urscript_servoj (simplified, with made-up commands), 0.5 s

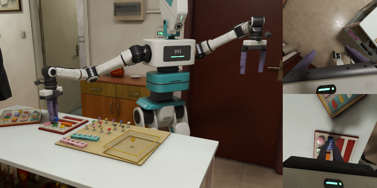R joints -45 52 78 69 56 -103 81, 64 -758 52, 1 1 -100, -63 78 1, 20. L joints 124 34 -111 75 -63 97 -143, 521 235 313, 0 0 -100, 0 -100 0, 128. Torso joints 358. Base. Camera 1497 -923 538, -87 43 -25, 44 90 0
right: servoj([-0.7811, 0.9074, 1.3673, 1.2085, 0.9792, -1.8047, 1.4208])
right: rq_move(214)
left: servoj([2.1695, 0.6002, -1.9363, 1.3146, -1.1014, 1.6901, -2.4899])
left: rq_move(0)
set_torso([0.358])
set_base([0.000, 0.000, 0.0000])

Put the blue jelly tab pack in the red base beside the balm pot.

right: servoj([-0.7713, 0.8985, 1.3413, 1.2004, 0.9666, -1.7739, 1.4204])
right: rq_move(217)
left: servoj([2.1697, 0.5992, -1.9365, 1.3141, -1.1015, 1.6905, -2.4897])
set_base([0.000, 0.000, 0.0001])
